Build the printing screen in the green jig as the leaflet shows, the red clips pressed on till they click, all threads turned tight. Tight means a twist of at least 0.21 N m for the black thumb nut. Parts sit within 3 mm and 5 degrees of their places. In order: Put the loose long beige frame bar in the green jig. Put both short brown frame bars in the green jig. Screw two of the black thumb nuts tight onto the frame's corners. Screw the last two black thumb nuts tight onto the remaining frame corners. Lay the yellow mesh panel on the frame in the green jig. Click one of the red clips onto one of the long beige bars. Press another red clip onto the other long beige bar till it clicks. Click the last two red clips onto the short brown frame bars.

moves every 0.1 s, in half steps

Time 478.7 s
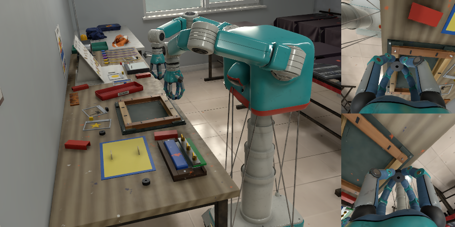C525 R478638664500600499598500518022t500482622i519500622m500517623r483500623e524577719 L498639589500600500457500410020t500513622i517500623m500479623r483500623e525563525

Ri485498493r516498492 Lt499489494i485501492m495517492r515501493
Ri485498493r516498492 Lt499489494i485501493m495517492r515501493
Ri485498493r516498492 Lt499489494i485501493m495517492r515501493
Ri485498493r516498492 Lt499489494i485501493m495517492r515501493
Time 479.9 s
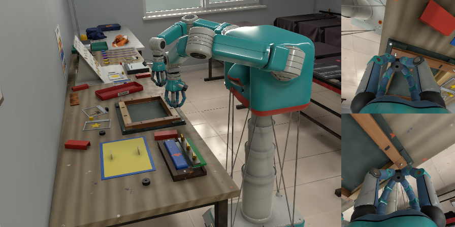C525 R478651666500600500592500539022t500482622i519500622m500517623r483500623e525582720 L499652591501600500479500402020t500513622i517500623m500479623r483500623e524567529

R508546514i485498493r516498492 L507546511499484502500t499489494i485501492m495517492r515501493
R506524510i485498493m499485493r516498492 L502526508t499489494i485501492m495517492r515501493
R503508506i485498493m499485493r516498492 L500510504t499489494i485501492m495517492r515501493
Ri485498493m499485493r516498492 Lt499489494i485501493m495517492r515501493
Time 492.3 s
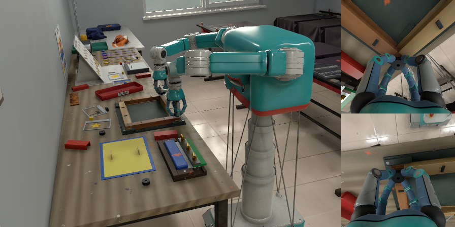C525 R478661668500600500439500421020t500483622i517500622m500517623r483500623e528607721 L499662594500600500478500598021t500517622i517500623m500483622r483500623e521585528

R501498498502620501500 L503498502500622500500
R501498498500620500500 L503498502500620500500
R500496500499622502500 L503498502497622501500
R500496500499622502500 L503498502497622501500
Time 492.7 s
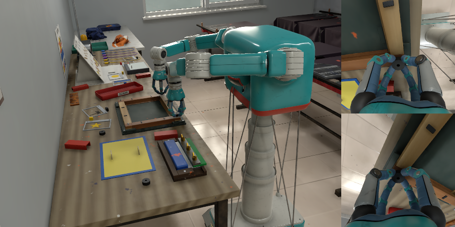C525 R478662668500600500400500510020t500483622i517500622m500517623r483500623e528609721 L499662594500600500572501570021t500517622i517500623m500483622r483500623e521587528

R500498500500622500500 L504498500498622499500
R500496500500622500500 L503500499500622500500
R500496500502622501500e501508498 L503500499500620500500
R500498500502622501500 L503498499498622499500
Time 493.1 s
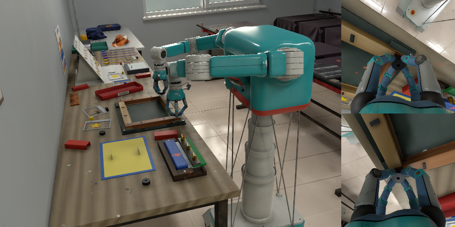C525 R478662668501600500446500584020t500483622i517500622m500517623r483500623e528612720 L499662594500600500599500488021t500517622i517500623m500483622r483500623e521589527

R500498500500622500500t500510495i486501492m500484492r517501491 L503500499498622499500
R500496500499622502500i485501492m500483492r518501491 L503500499498622499500
R500498500502622501500i485501492r517501491 L503500499498622499500
R500498500502614501500i484501492r518501491 L503500499499614502500
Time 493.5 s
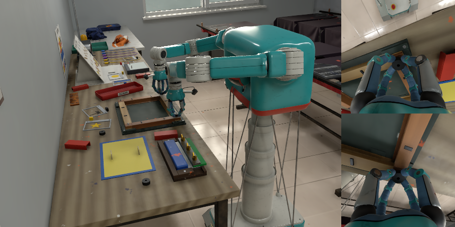C525 R478662668501600500531499595021t500483622i517500622m500518623r483500623e529615720 L499662594500600500553500415021t500517622i517500623m500483622r483500623e521590527

R502498501500572500500t500512494i482501491m499480490r520501489 L503500499499572502500i478501487r523501487
R502498501499526502500t500510495i484501492m499482491r518501491 L503500499500526500500
Ri485501493m499483492r517501492
Ri485501493m499483492r517501492 L501498498500500500500i478501487r522501487
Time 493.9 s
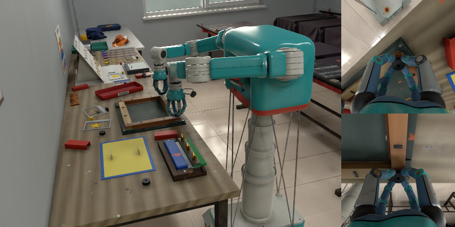C525 R478662668500600500551500586021t500483622i517500622m500518623r483500623e529616719 L499662594500600500533500406021t500517622i517500623m500483622r483500623e521590527

Ri485501493m499483492r517501492 Li478501487r522501487
Ri485501492m499483492r517501491 Li478501487r523501487
Rt500507497i489501495m499487495r513501494 Lt500489494i483501491m500515492r517501491
R500498500500496500500t500502499i496500498m500495498r505500498 L503500499500496500500t500496499i494500498m500505498r506500498
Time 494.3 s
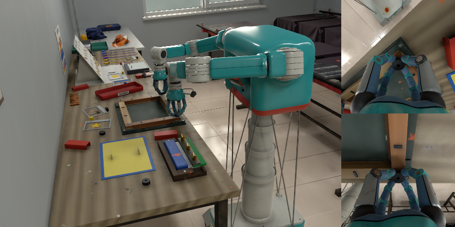C525 R478662668500600500551500586021t500483622i517500622m500518623r483500623e529616719 L499662594500600500533500406021t500518622i517500623m500483622r483500623e521590527

R500498500500490500500t500499500i501500500m500501500r499500500 L503500499500490500500t500501500i501500500m500499500r499500500
R502498501500476500500t500498500i502500500m500502500r498500500 L503500499500474500500t500502500i502500500m500498500r498500500
R502498501500456500500t500497500i503500500m500503500r497500500e498486503 L500500500500454500500t500503500i503500500m500497500r497500500
R500498500500424500500t500496500i504500500m500504500r496500500 L500498500500422500500t500504500i504500500m500496500r497500500
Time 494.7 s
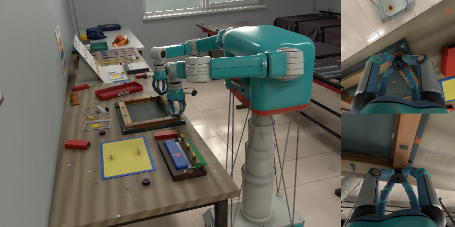C525 R478662668500600500527500596027t500480623i520500623m500520623r480500624e529615720 L499662594500600500556500417027t500521623i520500623m500480623r479500623e521590527

R501496498500396500500t500494500i505500500m500505500r494500500 L502498501500394500500t500505500i507500500m500495500r495500500
R503496499500382500500t500496500 L502496501500382500500i505500500
R503496499498380499500 L500496500502380501500
R502496501498378499500i502500501 L501496498502378501500r499500500e499490502
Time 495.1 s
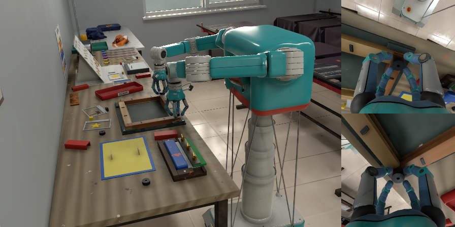C525 R478662668500600500454500589035t500476623i524500623m500524623r475500624e528612720 L499662594500600500598500479035t500525623i525500623m500476622r475500623e521590527

R502498501500380500500 L503496499500380500500m500499501
R502498501500380500500 L502496501500380500500
R502496501500378500500 L502498501500378500500
R500496500500378500500 L500498500502378501500
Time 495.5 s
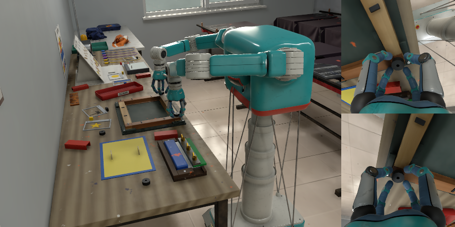C525 R478661668500600500400500508036t500476623i525500624m500525623r474500624e528609721 L499662594500600500570500572037t500525623i525500623m500475623r475500623e521588528

R501496498500380500500 L502496501502380501500
R503498499498378499500 L503496499500378500500e501488503
R502498501498378499500 L503496499500380500500
R502496501500378500500 L502496501500378500500
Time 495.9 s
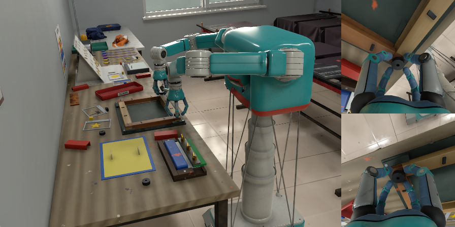C525 R478662668501600500424500435036t500476623i525500624m500525623r474500624e528607721 L500662594500600500499500600037t500525623i525500623m500475623r475500623e521586528

R500496500500380500500 L502496501502378501500
R503496499500378500500 L500498500502378501500
R502498501500378500500 L500498500500380500500
R502496501500378500500 L502496501500380500500e502484508
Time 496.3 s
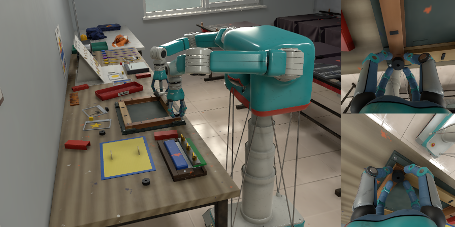C525 R478661668500600500515500401036t500476623i525500624m500525623r474500624e527606721 L499662594500600500415500552037t500525623i525500623m500475623r475500623e521584529

R500496500500380500500 L502496501500380500500
R503498499500380500500 L503496499502380501500
R503498499500380500500 L503498499502378501500
R501496498500380500500 L500496500500378500500
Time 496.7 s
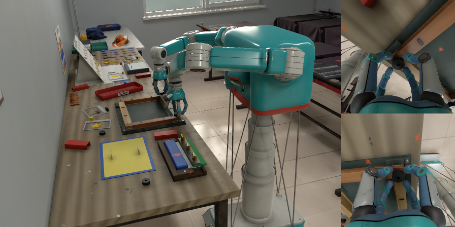C525 R478661668500600500586500450036t500476623i525500624m500525623r474500624e527604721 L499662594500600500406500465037t500525623i525500623m500475623r475500623e521581530

R502496501500378500500 L502498501501378498500
R502498501498378499500 L502498501502380501500e504480509
R502496501498378499500 L500496500500380500500
R502496501500380500500 L502496501500380500500
